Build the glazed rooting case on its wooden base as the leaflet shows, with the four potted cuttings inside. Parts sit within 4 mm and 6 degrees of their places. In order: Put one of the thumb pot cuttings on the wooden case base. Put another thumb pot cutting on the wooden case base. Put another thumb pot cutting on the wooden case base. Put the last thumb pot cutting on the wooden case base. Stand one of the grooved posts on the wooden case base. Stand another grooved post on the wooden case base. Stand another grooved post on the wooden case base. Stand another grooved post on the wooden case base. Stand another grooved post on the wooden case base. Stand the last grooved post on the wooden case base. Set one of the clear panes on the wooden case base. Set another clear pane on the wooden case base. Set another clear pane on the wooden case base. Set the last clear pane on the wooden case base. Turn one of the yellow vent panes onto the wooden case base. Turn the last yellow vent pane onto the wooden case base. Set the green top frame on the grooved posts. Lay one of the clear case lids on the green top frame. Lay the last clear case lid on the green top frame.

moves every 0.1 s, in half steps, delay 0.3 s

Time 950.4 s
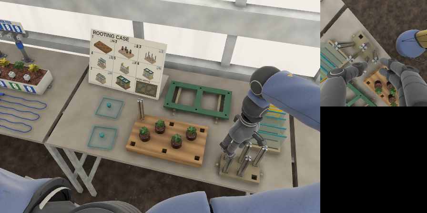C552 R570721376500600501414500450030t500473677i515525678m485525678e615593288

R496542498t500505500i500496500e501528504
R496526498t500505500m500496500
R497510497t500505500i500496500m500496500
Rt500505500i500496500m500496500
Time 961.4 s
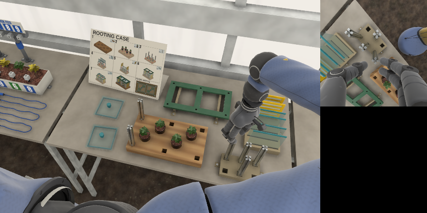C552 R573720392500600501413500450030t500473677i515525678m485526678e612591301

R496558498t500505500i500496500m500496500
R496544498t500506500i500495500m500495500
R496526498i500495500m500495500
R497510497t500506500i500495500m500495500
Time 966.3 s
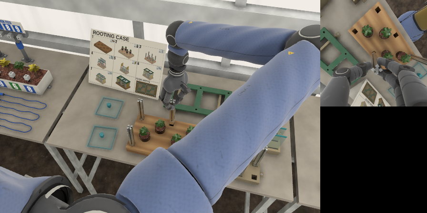C552 R513726436497600498416497447011t500484676i515518678m485516678e580595365

hold
R497496500
hold
hold
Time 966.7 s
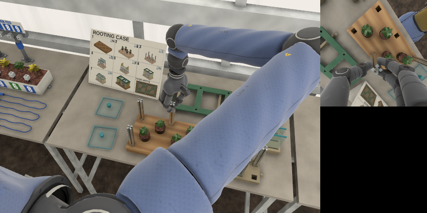C552 R513728436497600497416496447011t500484676i515518678m485516678e580597365

hold
R499512499
R499524499
R497526497
R496518498t500512496i500488496m500492497
R497510497t500504499i500496499m500497499
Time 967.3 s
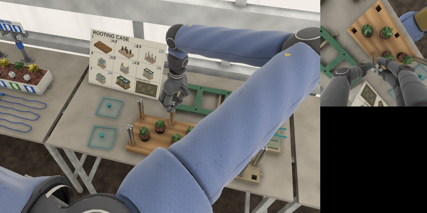C552 R513730436497600497416496447011t500484676i515518678m485516678e579598365

Rt500499500i500501500m500501500
Rt500498500i500502500m500502500
Rt500497500i500503500m500503500
Rt500496500i500504500m500504500
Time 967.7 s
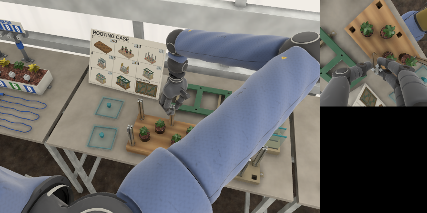C552 R513734436497600497416496447012t500483677i515519679m485516678e579600366

Rt500491499i500508499m500509500
Ri500505499m500507500
Rt500495500i500502500
R496482498
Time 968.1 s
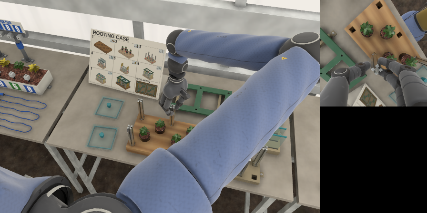C552 R513734436497600497416496447020t500479677i515523679m485520678e579600366

R497460500i500499500e502478496
R499430499e503458492
R497406497e506446486
R509394489
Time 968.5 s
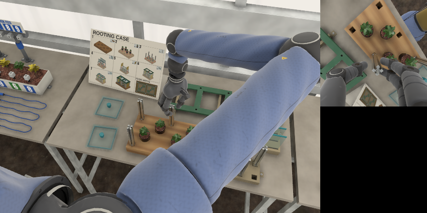C552 R513732436497600498416496447031t500473677i515526678m485526678e579598365

R528400471
R549422453500502500500
R567448437
R577470427e555488415
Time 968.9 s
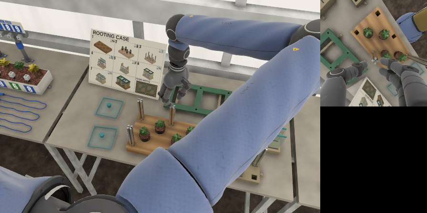C552 R514712434497600498416497447031t500473677i515526678m485526678e584586358

R580482424499500499500e555492409
R578494423500502497500e552502407
R578500423e551510399
R580504424e545516402
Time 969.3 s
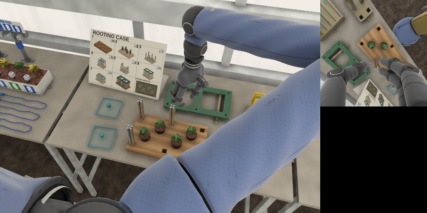C552 R530702421497600499415497447031t500473677i515526678m485526678e596582339

R581508423e542520399
R581510423500502497500e538522398
R580510421e535524392
R578512423e530526395
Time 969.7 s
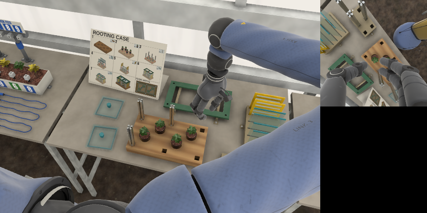C552 R548703405498600499415498448031t500473677i515526678m485526678e607585317

R578514426500502497500e525526393
R577520427e520530399
R573526428e515534403
R561534439e511532421
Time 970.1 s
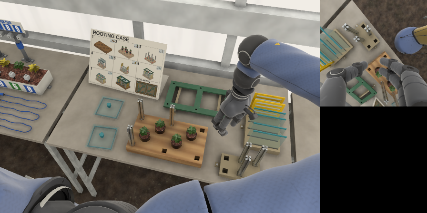C552 R566706388499600500414499449031t500473677i515526678m485526678e613590294

R545540454501502499500e504530444
R526538475e502516470
R509530489e500514492
R499516499
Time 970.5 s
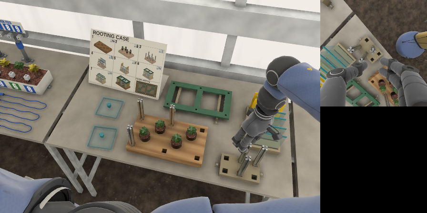C552 R582713375499600500414500450031t500473677i515526678m485526678e616596277

R497506497
hold
hold
R497500497
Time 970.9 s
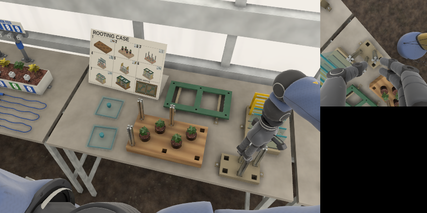C552 R584720373500600501413500450031t500473677i515526678m485526678e616598276

R497518497
R499536496
R500550497500498500500
R499552499t500504500i500496500m500496500
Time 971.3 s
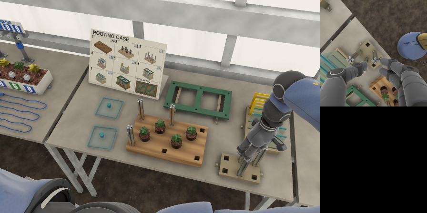C552 R585720372500600501413500450031t500473677i515526678m485526678e616598276

R497540497t500505500i500495500m500495500
R497524497t500505500
R496510498t500505500i500495500m500495500
Rt500505500i500495500m500495500
